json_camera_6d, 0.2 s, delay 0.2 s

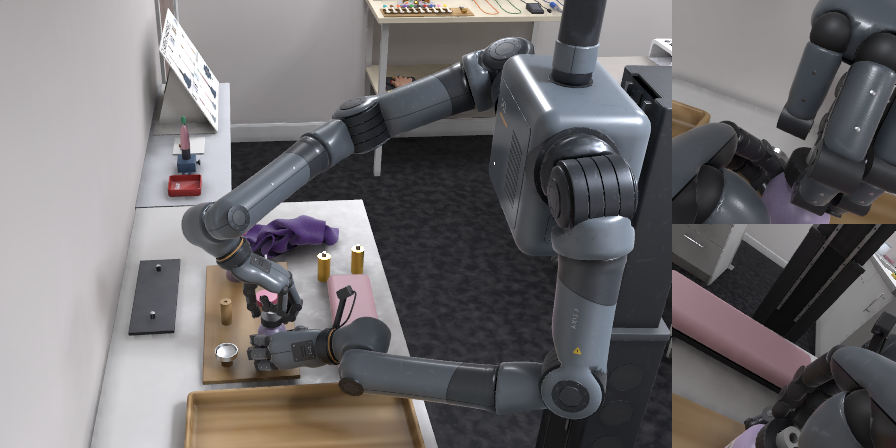R -120 162 1455, -3 85 53, 100 7 -5, 38, tips 17 20 124, 26 73 125, 6 75 125, -13 40 66. L -118 216 1477, -38 5 92, 90 -20 38, 46, tips 17 -15 124, 26 -77 125, 6 -79 125, -15 -73 121. Base. Camera 1002, 2 -86 -51
{"right": {"position": [-0.120, 0.162, 1.455], "rotation": [0.078, -0.529, 0.845, 0.996, 0.067, -0.051], "gripper": 0.038, "thumb": [0.017, 0.020, 0.124], "index": [0.026, 0.073, 0.125], "middle": [0.006, 0.075, 0.125], "ring": [-0.013, 0.040, 0.066]}, "left": {"position": [-0.118, 0.216, 1.477], "rotation": [-0.202, -0.979, -0.029, 0.902, -0.197, 0.384], "gripper": 0.046, "thumb": [0.017, -0.015, 0.124], "index": [0.026, -0.077, 0.125], "middle": [0.006, -0.079, 0.125], "ring": [-0.015, -0.073, 0.121]}, "base": [0.000, 0.000, 0.000]}

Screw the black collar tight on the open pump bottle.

{"right": {"position": [-0.118, 0.164, 1.456], "rotation": [0.441, -0.467, 0.766, 0.897, 0.255, -0.362], "gripper": 0.018, "thumb": [0.018, 0.037, 0.120], "index": [0.025, 0.064, 0.123], "middle": [0.006, 0.065, 0.122], "ring": [-0.013, 0.040, 0.063]}, "left": {"position": [-0.118, 0.219, 1.479], "rotation": [-0.206, -0.978, -0.024, 0.903, -0.199, 0.382], "gripper": 0.031, "thumb": [0.019, -0.048, 0.115], "index": [0.025, -0.059, 0.121], "middle": [0.006, -0.069, 0.123], "ring": [-0.015, -0.071, 0.121]}, "base": [0.000, 0.000, 0.000]}
